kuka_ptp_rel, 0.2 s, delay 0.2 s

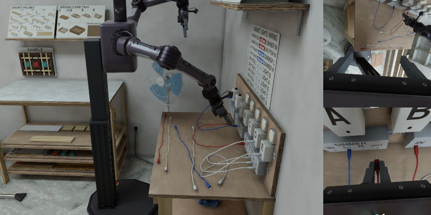R joints 84 46 -116 83 -33 -22 -52, 636 -281 985, 54 -5 -84, -9 -100 0, 10. L joints 160 55 -138 97 -76 58 129, 460 260 1408, 6 -49 -87, -7 -87 49, 110. Torso joints 910. Base. Camera 203 -1640 1622, 4 93 -37, 100 -5 -1

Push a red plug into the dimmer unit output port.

R: PTP_REL {A1 -2.24, A2 -2.37, A3 -0.11, A4 -4.32, A5 1.90, A6 1.26, A7 -0.72}
R: GRIP(0.5)
